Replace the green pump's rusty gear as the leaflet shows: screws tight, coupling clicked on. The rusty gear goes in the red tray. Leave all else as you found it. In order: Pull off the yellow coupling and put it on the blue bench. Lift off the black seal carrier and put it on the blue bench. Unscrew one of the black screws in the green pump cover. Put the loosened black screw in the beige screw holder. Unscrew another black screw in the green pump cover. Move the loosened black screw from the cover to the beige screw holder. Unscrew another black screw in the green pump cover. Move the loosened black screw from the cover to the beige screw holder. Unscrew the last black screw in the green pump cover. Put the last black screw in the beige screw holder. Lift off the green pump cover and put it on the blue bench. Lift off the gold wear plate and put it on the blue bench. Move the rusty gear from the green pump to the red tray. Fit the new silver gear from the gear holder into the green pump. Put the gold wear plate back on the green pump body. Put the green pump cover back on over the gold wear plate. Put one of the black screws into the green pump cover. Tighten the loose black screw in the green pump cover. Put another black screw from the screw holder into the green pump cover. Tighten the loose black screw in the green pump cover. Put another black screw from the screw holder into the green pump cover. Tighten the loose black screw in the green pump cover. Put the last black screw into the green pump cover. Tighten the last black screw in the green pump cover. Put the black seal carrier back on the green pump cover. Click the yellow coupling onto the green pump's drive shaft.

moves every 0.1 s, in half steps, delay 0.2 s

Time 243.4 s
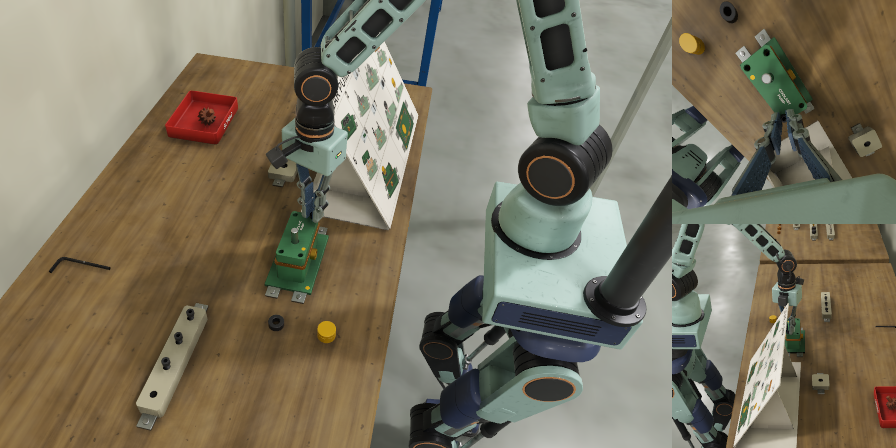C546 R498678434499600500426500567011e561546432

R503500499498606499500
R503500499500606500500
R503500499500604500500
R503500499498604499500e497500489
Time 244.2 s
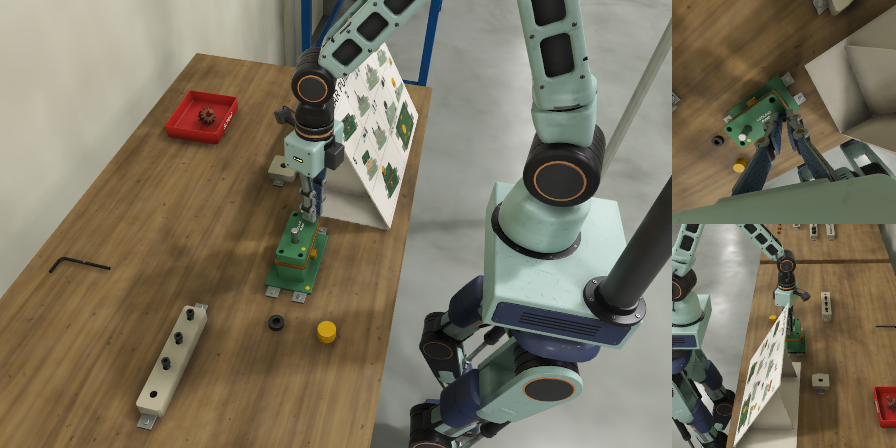C546 R498678434500600500576500565011e559545423

R503502499498606499500
R503502499498606499500
R503502499500604500500
R503502499500604500500
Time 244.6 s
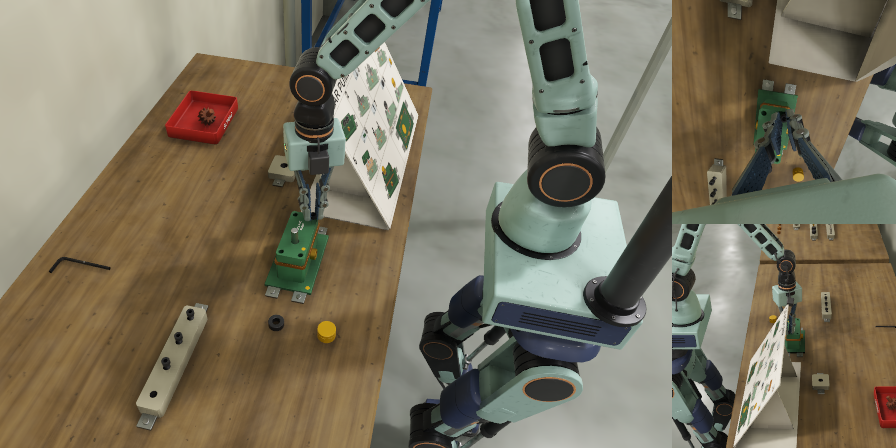C546 R498678434500600500600500491011e558545420

R503502499500606500500
R503502499500604500500
R503502499500604500500
R503502499500604500500
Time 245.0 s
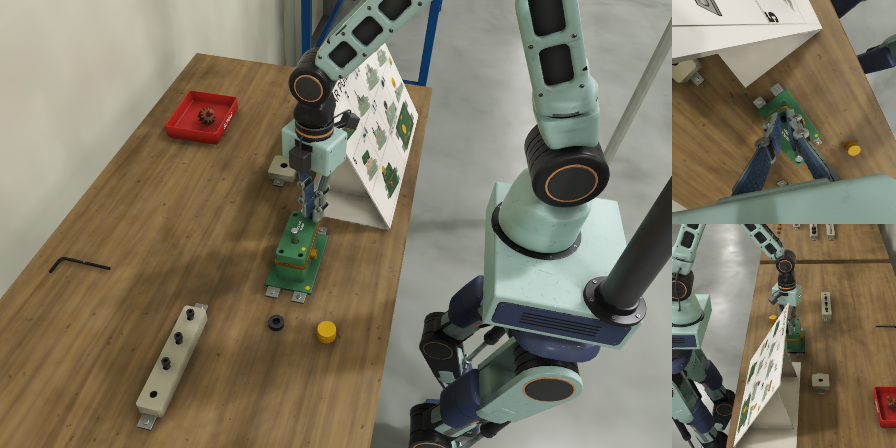C546 R498678434500600500563500423011e557546415

R502502501500570500500
R502502501500528500500
hold
hold
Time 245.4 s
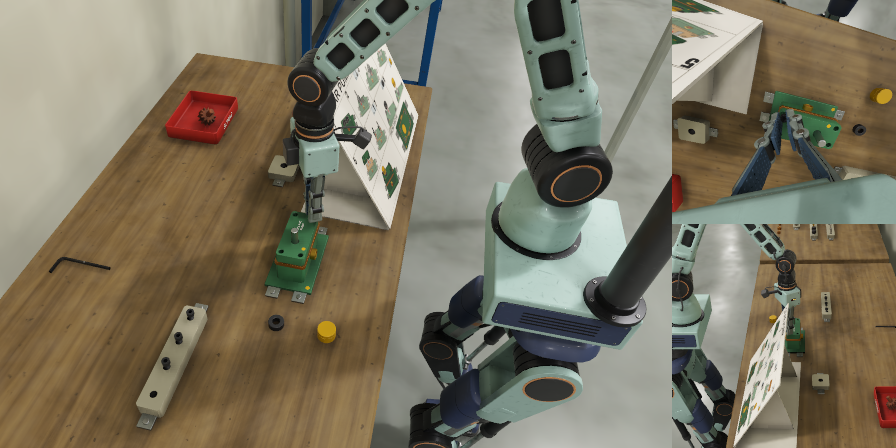C546 R498678434500600500526500404011e557546413

R502502501500498500510
R502502501500498500509
hold
R498500499
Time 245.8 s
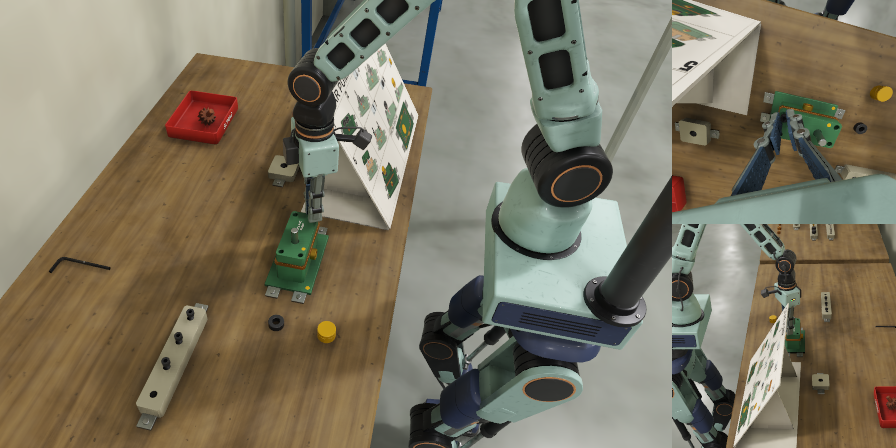C546 R499678434500600500527500404020e557546413

R498498499500498500500
R498498499500464500500
R500500500500422500500e505498522
R500500500500400500500
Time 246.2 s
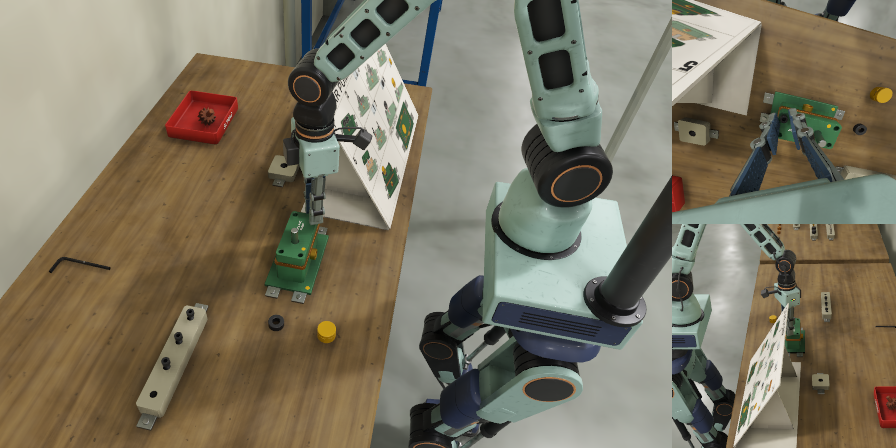C546 R499678434500600500537500407020e557546413

R499500502500396500500
R498500499500396500500
R500500500500398500500
R500500500500396500500
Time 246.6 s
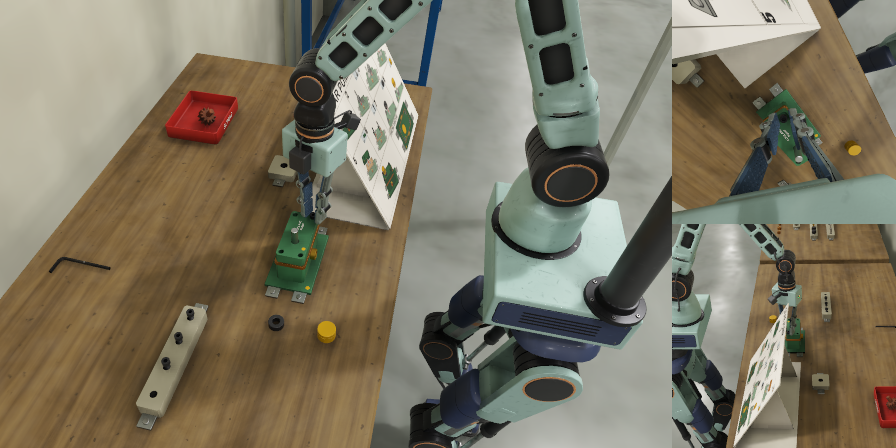C546 R498678434500600500595500469020e558545418

R500500500500394500500
R500500500500396500500
R500500500500396500500
R500500500500398500500
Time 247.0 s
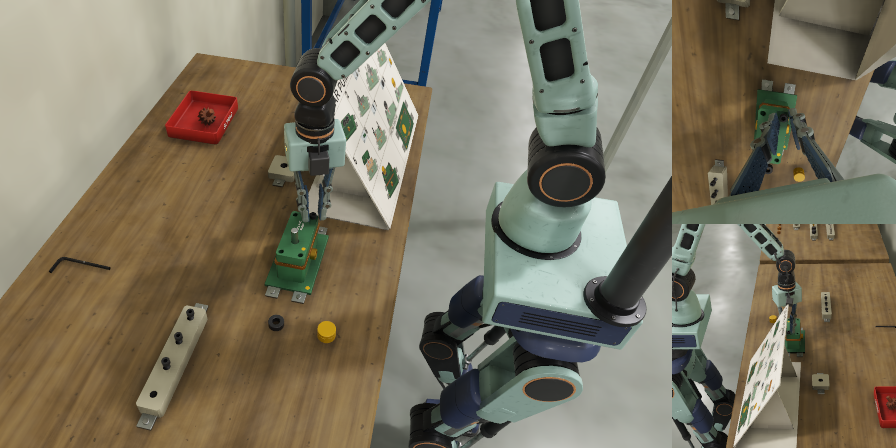C546 R499678434500600500592500538020e559545421

R500500500500396500500
R500500500500396500500
R500500500501398498500
R498500499501396498500
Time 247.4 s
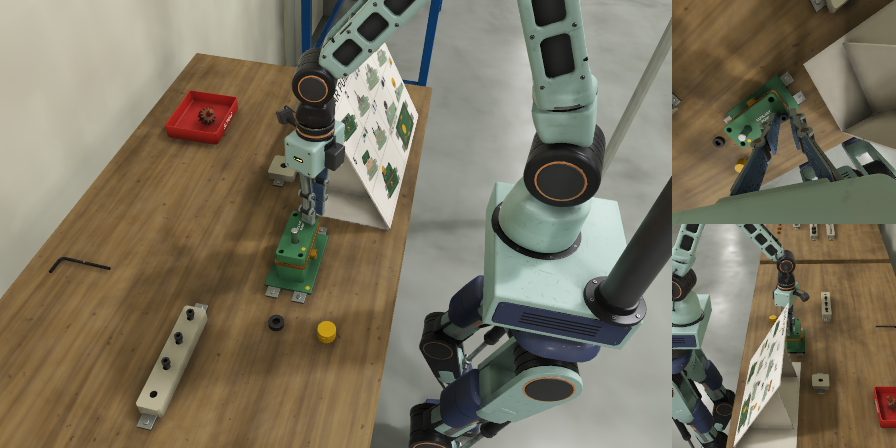C546 R499678434500600500529500596020e560546425

R498500499500394500500
R500500500500398500500
R502500501500396500500e508504526
R500500500502396501500
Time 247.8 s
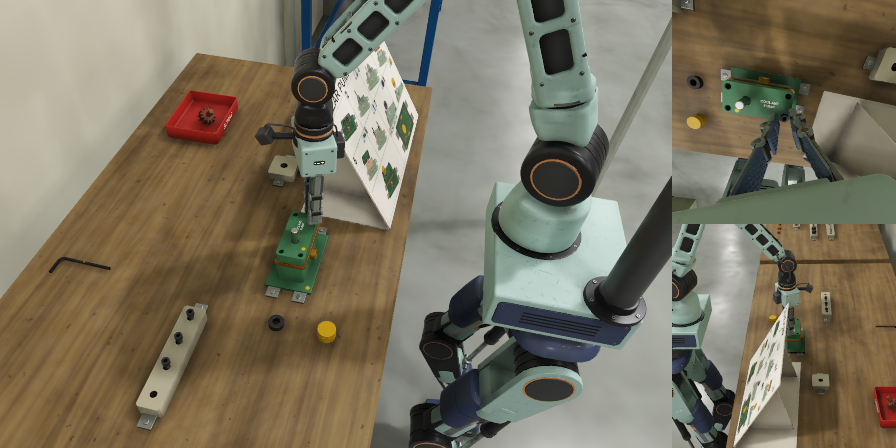C546 R498678434500600500451500587020e560546429

R500500500500400500500
R501500498500432500500
R500500500500474500500
hold
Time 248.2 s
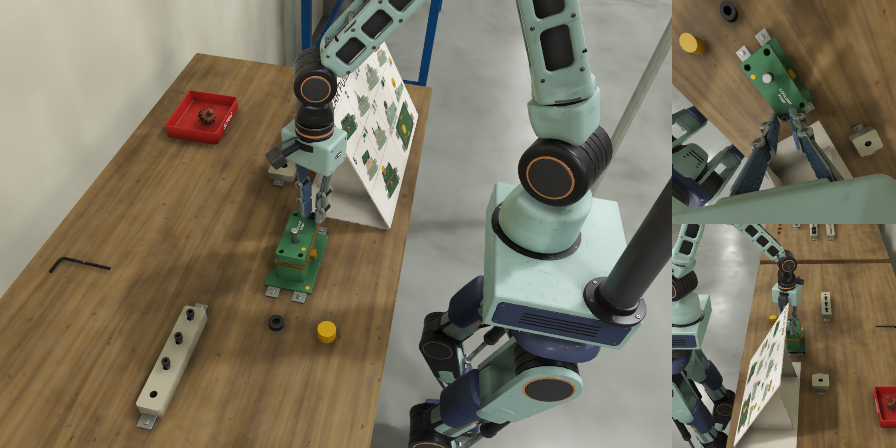C546 R499678434500600500410500544020e561547434

hold
R500502500500502500480
hold
R500500500
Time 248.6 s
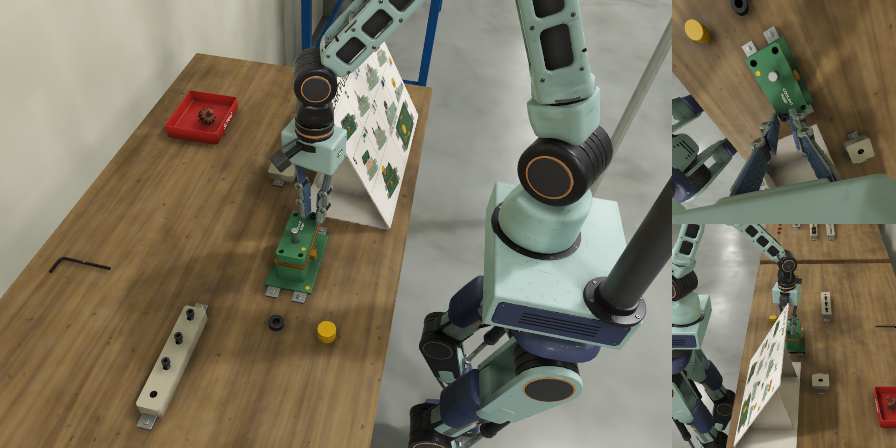C546 R499678434500600500410500544018e561547434

hold
hold
hold
R500498500500502500500
